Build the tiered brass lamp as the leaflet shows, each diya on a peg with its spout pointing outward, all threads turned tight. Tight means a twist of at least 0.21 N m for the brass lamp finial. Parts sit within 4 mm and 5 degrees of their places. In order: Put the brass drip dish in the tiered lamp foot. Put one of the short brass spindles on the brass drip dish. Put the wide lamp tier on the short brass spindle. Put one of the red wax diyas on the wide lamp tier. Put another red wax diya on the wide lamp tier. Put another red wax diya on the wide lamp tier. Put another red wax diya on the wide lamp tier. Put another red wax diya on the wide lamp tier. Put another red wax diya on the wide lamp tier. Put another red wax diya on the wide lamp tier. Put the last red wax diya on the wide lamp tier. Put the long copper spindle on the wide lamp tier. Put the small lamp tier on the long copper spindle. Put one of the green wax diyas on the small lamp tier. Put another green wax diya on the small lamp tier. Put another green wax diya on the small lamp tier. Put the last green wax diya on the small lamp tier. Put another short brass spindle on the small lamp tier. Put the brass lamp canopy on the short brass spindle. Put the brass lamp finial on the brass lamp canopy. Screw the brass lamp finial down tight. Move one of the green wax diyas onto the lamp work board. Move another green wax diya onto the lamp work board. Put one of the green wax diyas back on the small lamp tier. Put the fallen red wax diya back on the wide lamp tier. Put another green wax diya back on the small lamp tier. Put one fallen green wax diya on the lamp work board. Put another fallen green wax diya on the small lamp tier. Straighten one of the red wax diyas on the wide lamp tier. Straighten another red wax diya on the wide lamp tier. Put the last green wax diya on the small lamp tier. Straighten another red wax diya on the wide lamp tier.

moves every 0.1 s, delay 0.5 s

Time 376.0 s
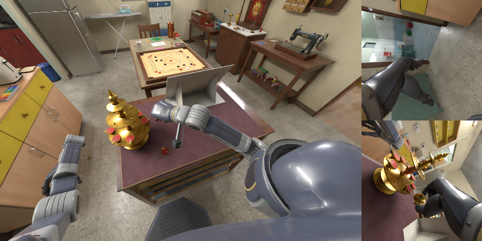C550 R477606344478582553410463521013t515527624i515564626m506545563r490543556l478541551e578612302 L357669284521577439594500533096t515512623i521394624m504394625r487393622l472396602e408614256 E480550

R525536519492510504500e502509477
R519540514495507503500e501508478
R513540509497504502500
R506534504498502501500
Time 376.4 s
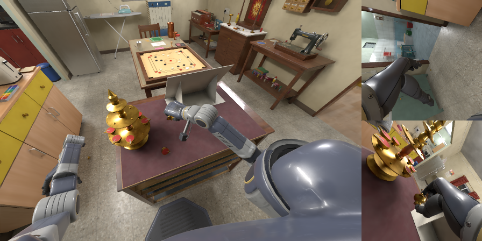C550 R490617354482588544417462541013t515527624i515564626m506545563r490543556l478541551e582617291 L357669284521577439594500533096t515512623i521394624m504394625r487393622l472396602e408614256 E480550

R502525501
R500517499
R500510499
R500504499
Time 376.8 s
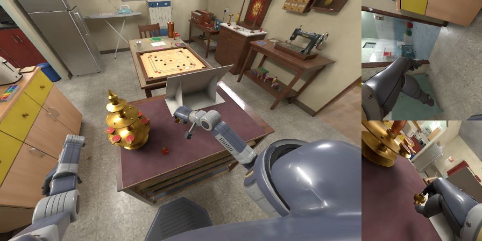C550 R499634361482591537425463555013t515527624i515564626m506545563r490543556l478541551e582621280 L357669284521577439594500533096t515512623i521394624m504394625r487393622l472396602e408614256 E480550

hold
hold
R501499499
Rt502511497i502489497
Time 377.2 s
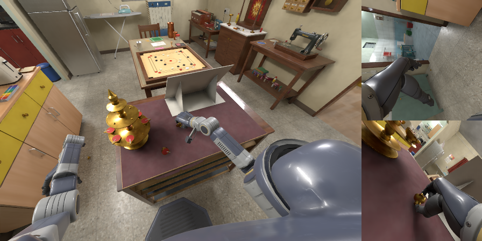C550 R499644362482591536426463556013t515527624i515564626m506545563r490543556l478541551e581623275 L357669284521577439594500533096t515512623i521394624m504394625r487393622l472396602e408614256 E480550

Rt501504499i501496499
Rt500499500i500501500
Rt500498500i500502500
Rt500497500i500503500
Rt500496500i500504500
Rt500495500i500507500m500499505r500500503l500500503
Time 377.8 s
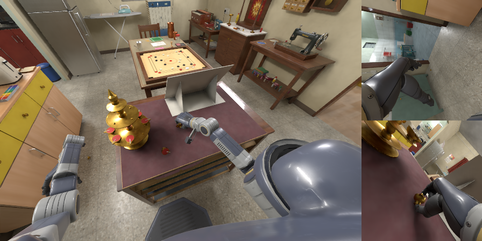C550 R500645362482591536426463556013t515527624i515564626m506545563r490543556l478541551e581623274 L357669284521577439594500533096t515512623i521394624m504394625r487393622l472396602e408614256 E480550

Rt500497500m500499506r500499504l500499503
Rt500499500m500500506r500498507l501498506
Rm500500506r500499504l500499504
R501498499m500500505r500501504l500500503
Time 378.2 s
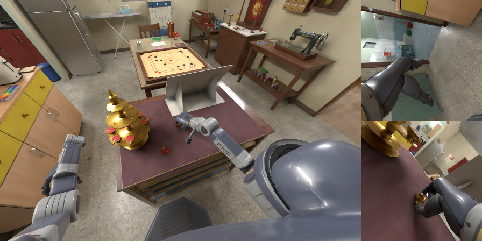C550 R499645362482591536426463556017t515524624i515567626m506545563r490543556l478541551e581623274 L357669284521577439594500533096t515512623i521394624m504394625r487393622l472396602e408614256 E480550

R501491498m500499505r500500502l500500502
R501482497m500500502r500500502
R500477496500499501500m500500501
R497475498499498502500r500499501l500500501
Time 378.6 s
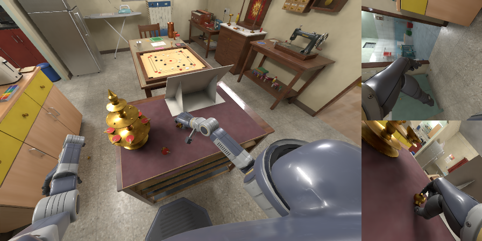C550 R499645362482591536426463556023t515521624i515573626m506544568r490541560l478540554e581623274 L357669284521577439594500533096t515512623i521394624m504394625r487393622l472396602e408614256 E480550

R491473501497495503500r500499501
R483471504495491504500
R477468506494488505500r500500501l501499501
R474466508493487505500
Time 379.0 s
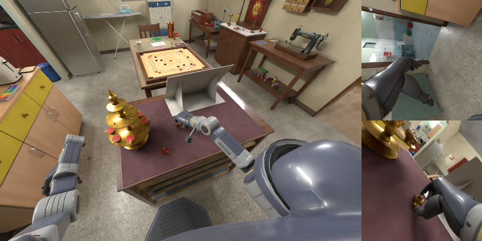C550 R500641362482591536426463556023t515521624i515574626m506543574r490541564l478540558e581623275 L357669284521577439594500533096t515512623i521394624m504394625r487393622l472396602e408614256 E480550

R472466508493486505500
R471465508493486506500
R470466507492485506500
R469467507492485505500
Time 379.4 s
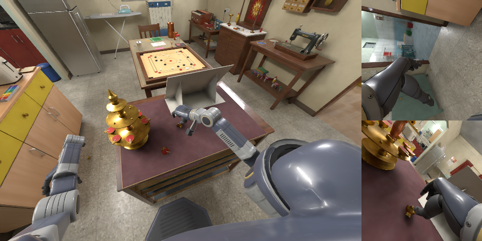C550 R495630362475592531423462552023t515521624i515574626m507544574r490540565l478540559e584618286 L357669284521577439594500533096t515512623i521394624m504394625r487393622l472396602e408614256 E480550

R468468506492485505500
R467470504491484505500e466474532
R465472502491484504500e461474528
R464474501492484504500e455475524
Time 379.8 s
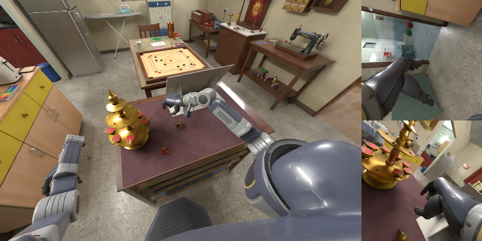C550 R481613366463592512416461538023t515521624i515574626m507544574r490540566l479539560e580602310 L357669284521577439594500533096t515512623i521394624m504394625r487393622l472396602e408614256 E480550

R463478499492484504500e451475520
R463482498493484503500
R464485496493485502500
R465487494493486502500
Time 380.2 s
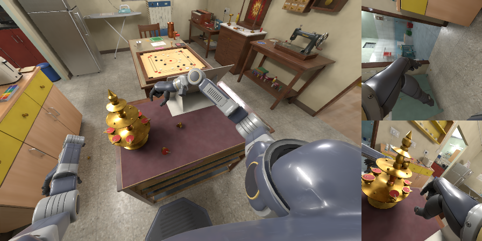C550 R468601367457590493412460524023t515521624i515574626m507544574r490540566l479539560e570593321 L357668284521577439594500533096t515512623i521394624m504394625r487393622l472396602e408614256 E480550

R468492491495489502500
R472497488497492501500
R478502487498495500500
R484505487499498500500
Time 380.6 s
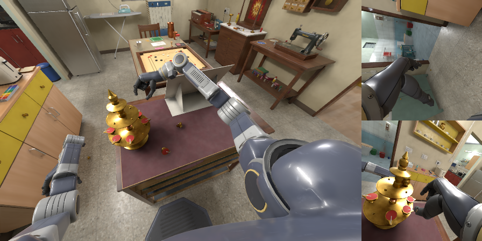C550 R452591367457586471410457507023t515521624i515574626m507544574r490540566l479539560e549582330 L357669284521577439594500533096t515512623i521394624m504394625r487393622l472396602e408614255 E480550

R492505491
R498502496
R501500498500500500500
hold
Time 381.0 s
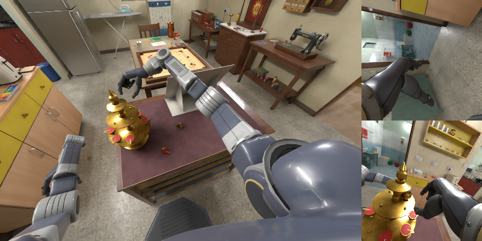C550 R438588363461582457411455494023t515521624i515574626m507544574r490540566l479539560e528572330 L357669284521577439594500533096t515512623i521394624m504394625r487393622l472396602e408614255 E480550

hold
R500501497500499499500
R498504493500497498500
R496506490500495497500
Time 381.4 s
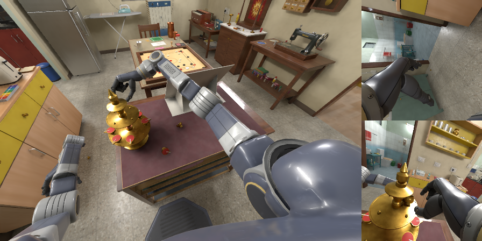C550 R432589359462581455411455493023t515521624i515574626m507544574r490540566l479539560e523572329 L357669284521577439594500533096t515512623i521394624m504394625r487393622l472396602e408614255 E480550

R496507490501495497500
R498506489501496498500
R501505489500498498500
R503504491
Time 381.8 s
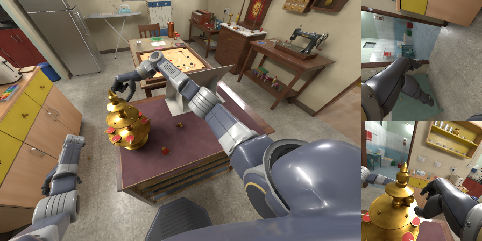C550 R432590359464581455411456492023t515521624i515574626m507544574r490540566l479539560e521571328 L357669284521577439594500533096t515512623i521394624m504394625r487393622l472396602e408614255 E480550

R504503492
R504503491
R504503491e510506503
R503502493e507503502
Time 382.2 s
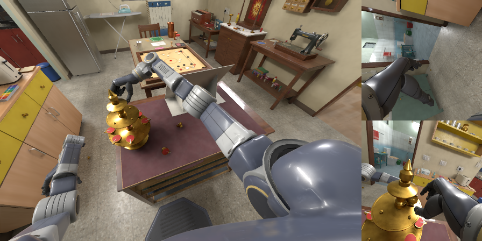C550 R430593355470583453410459486023t515521624i515574626m507544574r490540566l479539560e517569327 L357669284521577439594500533096t515512623i521394624m504394625r487393622l472396602e408614255 E480550

hold
hold
Rt500501500i500497499
Rt500504500i500494499
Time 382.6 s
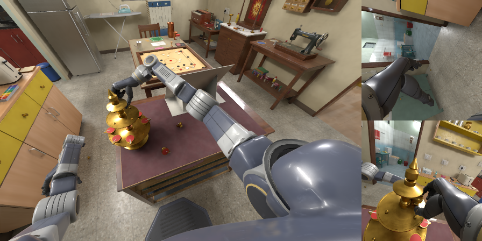C550 R431595352471583453410460485023t515521624i515574626m507544574r490540566l479539560e521574328 L357669284521577439594500533096t515512623i521394624m504394625r487393622l472396602e408614255 E480550

R502499498
Rt500504500i500496500
Rt500504500i500497500
Ri500497500
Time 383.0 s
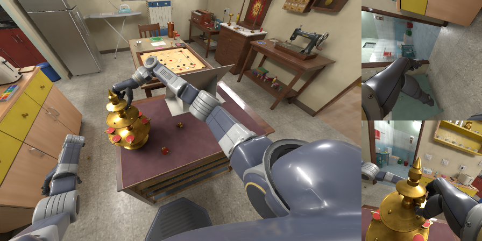C550 R431595351471583453409460486023t515521624i515573626m507544574r490540566l479539560e524575328 L357668284521577439594500533096t515512623i521394624m504394625r487393622l472396602e408614255 E480550

Rt500504500i500497500
Rt500499500i500499500
Rt500504499i500497499r500500499l500500499
Rt500509498i501491498m500500497r500500497l500500498
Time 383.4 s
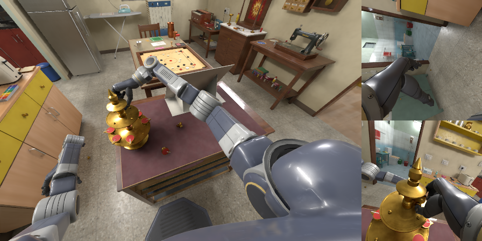C550 R431595350471583453410460485016t515525624i515568625m507544574r490540566l479539560e524575329 L357668284521577439594500533096t515512623i521394624m504394625r487393622l472396602e408614255 E480550

Rt501514496i502487496l501500497
Rm500500497r500500497
Rt501514497m500500497r500500497l501501497
Ri501488497m500500497r500500497
Rm500500497r500500497l500500498
Rm500500497r500500497l500500498
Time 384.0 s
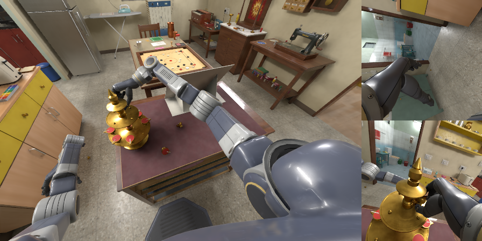C550 R431595350471583453410460486013t515527624i515566625m507544573r490540565l479539559e524575329 L357668284521577439594500533096t515512623i521394624m504394625r487393622l472396602e408614255 E480550

hold
Rt501512496i502487496m500500497r500501497l500501498
hold
Rm500500497l500501498
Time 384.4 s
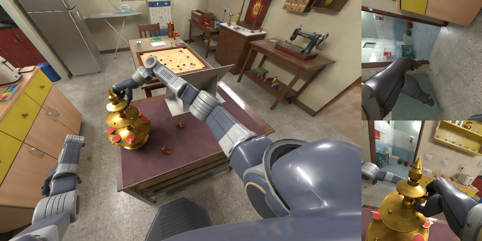C550 R431595350471583453410460486011t515528624i516565625m507544569r490540561l479540555e524575328 L357668284521577439594500533096t515512623i521394624m504394625r487393622l472396602e408614255 E480550

R503499498
Rm500501498r499501499l500501499
R502500499
R501499499
R501497500t501513497r500502499
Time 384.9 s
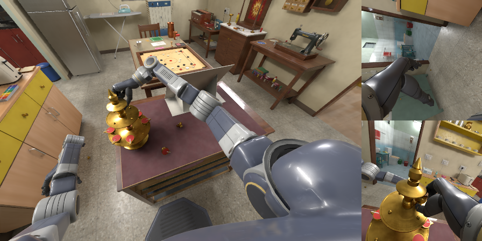C550 R431595350471583453410460486011t515529624i515565625m507544565r491541558l479540553e524575329 L357668284521577439594500533096t515512623i521394624m504394625r487393622l472396602e408614255 E480550

R501496501
R501495501
R502495500
hold
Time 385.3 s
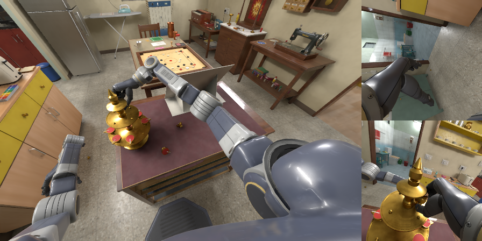C550 R432595350471583453410460486012t515528624i515565625m507545563r490542557l478541551e524575329 L357668284521577439594500533096t515512623i521394624m504394625r487393622l472396602e408614255 E480550

hold
hold
R502496504502500500500
R503493510503501501500
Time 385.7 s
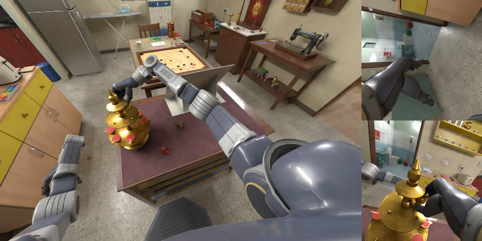C550 R431594351471583453409460486012t515528624i515565625m507545562r490543556l478541551e523574329 L357668284521577439594500533096t515512623i521394624m504394625r487393622l472396602e408614255 E480550

R505491512504503501500
R508492512506504501500
R512493512507506501500
R515495512508508501500
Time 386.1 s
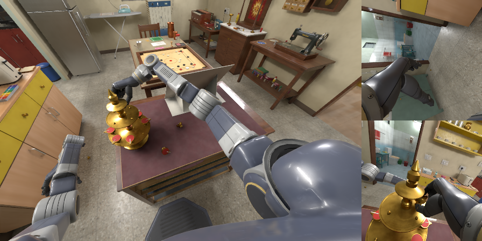C550 R432593352471583453409460485012t515528624i515565625m507545562r490543556l478541551e523574329 L357668284521577439594500533096t515512623i521394624m504394625r487393622l472396602e408614255 E480550

R518497510508509501500
R523499506508509501500
R531504500507512501500e549521499
R539508495507514502500e558526493
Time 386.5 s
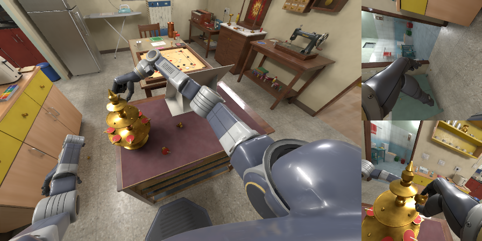C550 R433590358468586461409460486012t515528624i515565625m507545562r490543556l478541551e524571329 L357669284521577439594500533096t515512623i521394624m504394625r487393622l472396602e408614255 E480550

R545511492506515502500e559528486
R546512490505515501500e555527480
R546514490503514501500e550525476
R545515491502513501500
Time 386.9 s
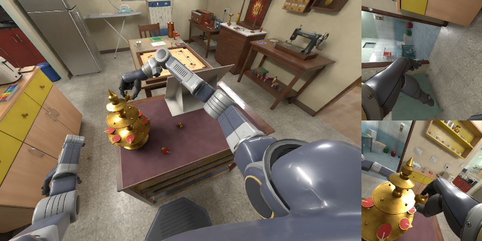C550 R441590362463590476408460494012t515528624i515565625m507545562r490543556l478541551e538576331 L357669284521577439594500533096t515512623i521394624m504394625r487393622l472396602e408614255 E480550

R545518494501511500500
R545519496499510500500
R545520498498509500500e527520467
R544521498497507501500e523518466
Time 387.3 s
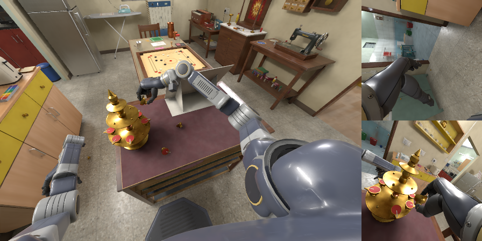C550 R460596360457590493410458513012t515528624i515565625m507545562r490543556l478541551e563589325 L357669284521577439594500533096t515512623i521394624m504394625r487393622l472396602e408614255 E480550

R544522499497507501500e519518465
R544522499497507501500e514518465
R544521499497507501500e511517465
R543521499497507501500e508516466
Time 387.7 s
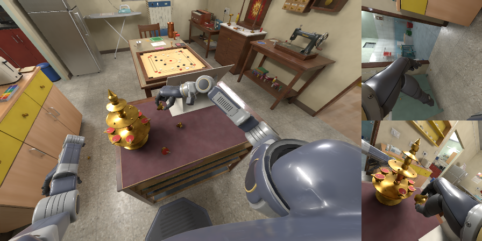C550 R480604358456590501414457528012t515528624i515565625m507545562r490543556l478541551e580599312 L357669284521577439594500533096t515512623i521394624m504394625r487393622l472396602e408614256 E480550

R543522500497507501500e505514467
R543523500497507501500e502513468
R539528499497507501500e498513470
R533533499498506501500e494513474
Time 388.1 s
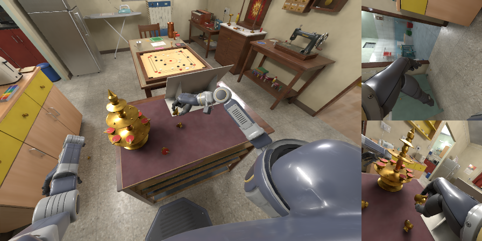C550 R499614358454589503419457539012t515528624i515565625m507545562r490543556l478541551e589608296 L357669284521577439594500533096t515512623i521394624m504394625r487393622l472396602e408614256 E480550

R523535500499504501500e491512481
R513534500499502500500e490510488
R505528499e492507494
R501522499e494505497
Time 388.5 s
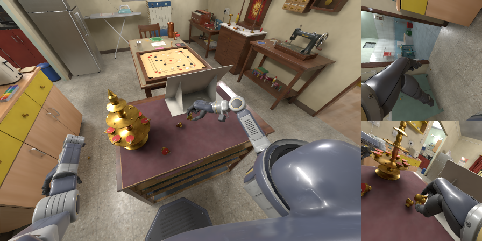C550 R517624359452588504425456550012t515528624i515565625m507545562r490543556l478541551e591615280 L357669284521577439594500533096t515512623i521394624m504394625r487393622l472396602e408614256 E480550

R501515499500500500500e496503498
R501508499
R500503499
hold
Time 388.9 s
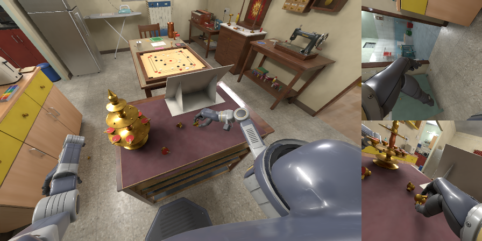C550 R526640359451587505428457554012t515528624i515565625m507545562r490543556l478541551e586621270 L357669284521577439594500533096t515512623i521394624m504394625r487393622l472396602e408614256 E480550

R500500499
hold
Rt501511497i502490497
Rt500504499i500496499
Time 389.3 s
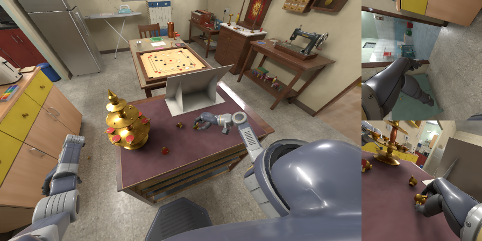C550 R526645359451587505428456555012t515528624i515565625m507545562r490543556l478541551e585622270 L357668284521577439594500533096t515512623i521394624m504394625r487393622l472396602e408614256 E480550

Rt500499500i500501500
Rt500498500i500502500
Rt500497500i500503500
Rt500496500i500504500
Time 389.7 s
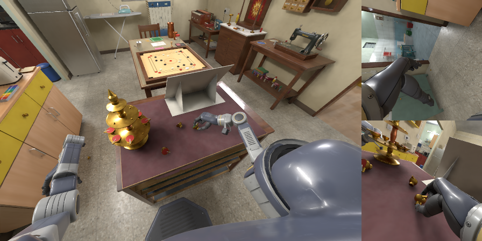C550 R526645359451587505428457555012t515528624i515565625m507545562r490543556l478541551e585622270 L357669284521577439594500533096t515512623i521394624m504394625r487393622l472396602e408614256 E480550

Rt500495500i500505500m500499505r500499502l500499503
Rm500498507r500498506
Rm500498508r500498504l501497504
Rm499500506r500498506l501499505
